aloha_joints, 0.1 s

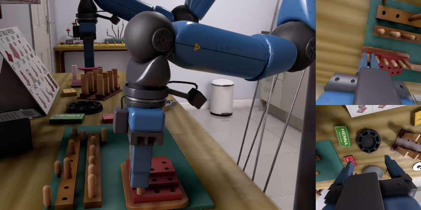R joints 5 27 87 0 -114 -5, 583 -260 165, 0 0 -100, 0 -100 0, 94. L joints 20 12 90 2 -97 -21, 506 366 60, 8 0 -100, -1 -100 0, 11. Torso joints 716. Base. Camera 569 869 316, -18 -95 -26, -98 18 0
[0.355, 0.217, 1.563, 0.032, -1.700, -0.363, 0.12, 0.090, 0.476, 1.513, 0.000, -1.989, -0.090, 1.00, 0.716, 0.000, 0.000, 0.000]

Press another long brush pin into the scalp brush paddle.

[0.355, 0.219, 1.564, 0.031, -1.701, -0.363, 0.00, 0.090, 0.476, 1.511, 0.000, -1.988, -0.090, 1.00, 0.716, 0.000, 0.000, 0.000]
